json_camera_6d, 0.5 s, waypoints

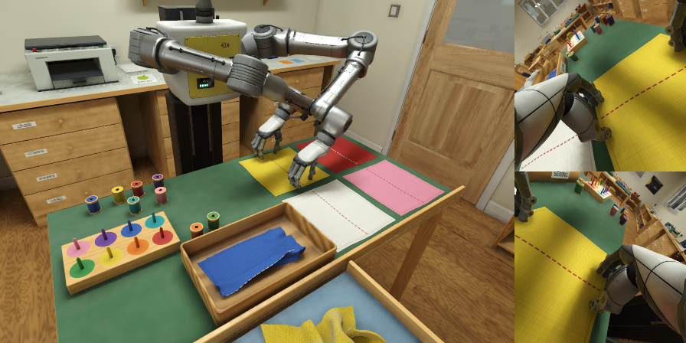R 45 -74 1179, -4 84 55, -84 27 -47, 55, tips 13 15 134, 25 86 135, 6 86 135, -11 87 132. L 158 26 1033, -4 83 55, 84 -27 47, 55, tips 13 -15 134, 25 -86 135, 7 -87 135, -11 -87 131. Base. Camera 1360, 4 -84 -55
{"right": {"position": [0.045, -0.074, 1.179], "rotation": [0.543, 0.477, -0.691, -0.839, 0.269, -0.474], "gripper": 0.055, "thumb": [0.013, 0.015, 0.134], "index": [0.025, 0.086, 0.135], "middle": [0.006, 0.086, 0.135], "ring": [-0.011, 0.087, 0.132]}, "left": {"position": [0.158, 0.026, 1.033], "rotation": [-0.542, -0.481, 0.689, 0.839, -0.274, 0.469], "gripper": 0.055, "thumb": [0.013, -0.015, 0.134], "index": [0.025, -0.086, 0.135], "middle": [0.007, -0.087, 0.135], "ring": [-0.011, -0.087, 0.131]}, "base": [0.000, 0.000, 0.000]}

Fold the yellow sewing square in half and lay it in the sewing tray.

{"right": {"position": [0.045, -0.072, 1.179], "rotation": [0.544, 0.478, -0.690, -0.838, 0.271, -0.473], "gripper": 0.055, "thumb": [0.013, 0.015, 0.134], "index": [0.025, 0.086, 0.135], "middle": [0.006, 0.087, 0.135], "ring": [-0.011, 0.087, 0.132]}, "left": {"position": [0.158, 0.029, 1.034], "rotation": [-0.542, -0.480, 0.690, 0.840, -0.274, 0.469], "gripper": 0.055, "thumb": [0.013, -0.015, 0.134], "index": [0.025, -0.087, 0.135], "middle": [0.007, -0.087, 0.135], "ring": [-0.011, -0.087, 0.131]}, "base": [0.000, 0.000, 0.000]}
